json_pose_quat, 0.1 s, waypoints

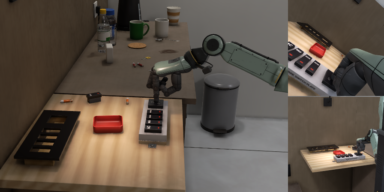R 543 -41 62, 27 3 -96, 96 9 27, 0, tips 27 53 96, 23 58 149, 7 52 90, -14 48 80. Base. Camera 393 1212 625, 14 -90 -40, -99 -16 2
{"arm": {"position": [0.543, -0.041, 0.062], "rotation": [0.091, 0.667, 0.732, 0.102], "gripper": 0.000, "thumb": [0.027, 0.053, 0.096], "index": [0.023, 0.058, 0.149], "middle": [0.007, 0.052, 0.090], "ring": [-0.014, 0.048, 0.080]}, "base": [0.000, 0.000, 0.000]}

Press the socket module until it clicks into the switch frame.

{"arm": {"position": [0.533, -0.045, 0.040], "rotation": [0.085, 0.670, 0.731, 0.097], "thumb": [0.027, 0.052, 0.097], "index": [0.023, 0.057, 0.149], "ring": [-0.014, 0.049, 0.079]}, "base": [-0.001, 0.000, 0.000]}
